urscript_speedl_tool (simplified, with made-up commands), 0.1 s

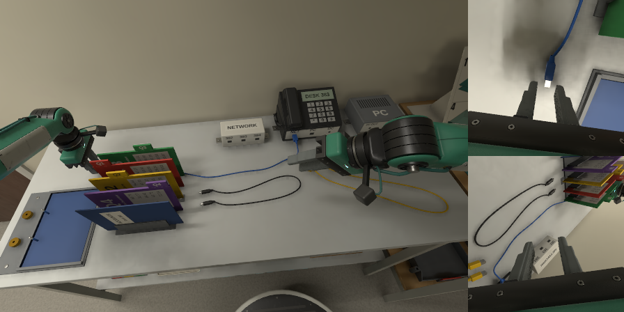R 129 444 301, -70 66 28, -70 -71 -6, 36. L -489 614 425, 0 100 0, 10 0 -100, 26. Base. Camera 643, -4 80 59, 100 5 0

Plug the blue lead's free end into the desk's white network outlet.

right: speedl(in_tool([0.000, 0.000, 0.000, 0.00, 0.00, 0.00]), a=5)
right: rq_move(172)
left: speedl(in_tool([-0.003, 0.004, 0.042, 0.00, 0.00, 0.00]), a=5)
left: rq_move(195)
set_base([0.000, 0.000, 0.00])
